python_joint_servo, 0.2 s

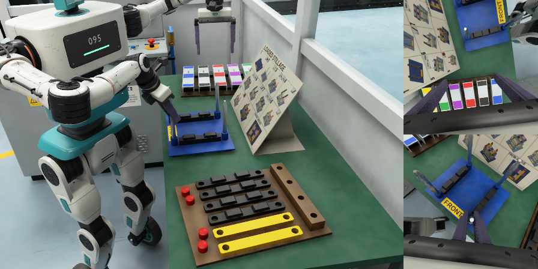R joints 86 7 -96 115 -113 64 38, 314 142 944, 12 43 -89, 96 -27 0, 15. L joints 93 106 -71 117 100 -110 -41, 260 500 1072, 0 0 -100, -81 -59 0, 128. Torso joints 400. Base. Camera 996 -640 1539, -49 68 -55, 82 57 -4
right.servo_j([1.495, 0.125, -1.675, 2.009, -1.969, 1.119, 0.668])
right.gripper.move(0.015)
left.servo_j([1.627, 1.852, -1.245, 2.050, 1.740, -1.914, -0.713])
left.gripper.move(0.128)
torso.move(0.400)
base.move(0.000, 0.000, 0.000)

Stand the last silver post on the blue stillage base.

right.servo_j([1.489, 0.124, -1.680, 2.006, -1.976, 1.116, 0.668])
right.gripper.move(0.000)
